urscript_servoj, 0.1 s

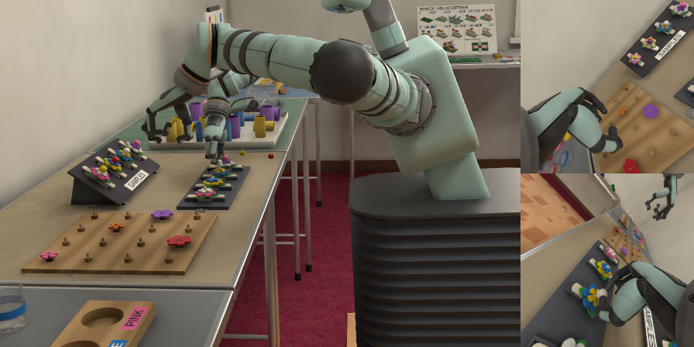R joints 105 56 -78 106 114 -53 0, 535 -7 45, 2 4 -100, 14 99 4, 4, tips 15 26 91, 16 48 92, 6 38 54. L joints 117 103 -79 121 107 -79 71, 549 316 172, 0 0 -100, -100 1 0, 16, tips 14 -20 91, 14 -59 91, 6 -36 63. Torso joints 82. Base. Camera 205 1478 453, 15 -95 -28, -99 -14 -4
servoj([1.8310, 0.9853, -1.3606, 1.8449, 1.9981, -0.9208, 0.0062]) # right
rq_move(241) # right
set_thumb([0.015, 0.026, 0.091]) # right
set_index([0.016, 0.048, 0.092]) # right
set_middle([0.006, 0.038, 0.054]) # right
servoj([2.0484, 1.8001, -1.3875, 2.1100, 1.8686, -1.3858, 1.2420]) # left
rq_move(206) # left
set_thumb([0.014, -0.020, 0.091]) # left
set_index([0.014, -0.059, 0.091]) # left
set_middle([0.006, -0.036, 0.063]) # left
set_torso([0.082])
set_base([0.000, 0.000, 0.0000])

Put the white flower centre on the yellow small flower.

servoj([1.8203, 0.9806, -1.3640, 1.8432, 1.9842, -0.9125, 0.0038]) # right
rq_move(255) # right
set_thumb([0.015, 0.031, 0.089]) # right
set_index([0.016, 0.044, 0.090]) # right
rq_move(205) # left
set_index([0.014, -0.059, 0.092]) # left
set_middle([0.006, -0.036, 0.062]) # left
set_base([0.000, 0.000, 0.0003])
